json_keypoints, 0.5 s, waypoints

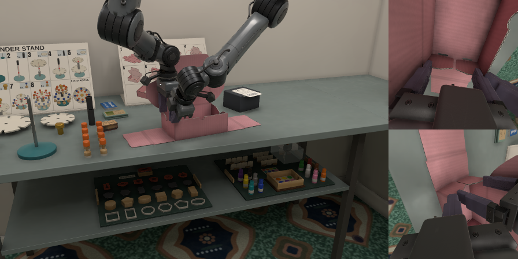R 270 102 85, 62 -2 -79, 79 -3 62, 0. L 345 97 83, 1 0 -100, -100 3 -1, 85. Base. Camera -798 576 522, 82 -42 -38, -45 -89 1
{"right": {"points": [196.1, 104.8, 179.6, 262.3, 102.4, 79.1, 278.0, 101.8, 91.4]}, "left": {"points": [343.5, 97.0, 202.5, 292.8, 98.8, 81.7, 397.7, 95.8, 83.3]}, "base": [0.0, 0.0, 0.000]}

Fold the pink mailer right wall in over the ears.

{"right": {"points": [185.4, 5.5, 209.7, 231.1, 5.1, 98.2, 248.1, -1.8, 107.1]}, "left": {"points": [337.0, 97.7, 191.6, 284.1, 99.5, 71.7, 389.6, 96.6, 71.5]}, "base": [0.1, 0.0, 0.000]}
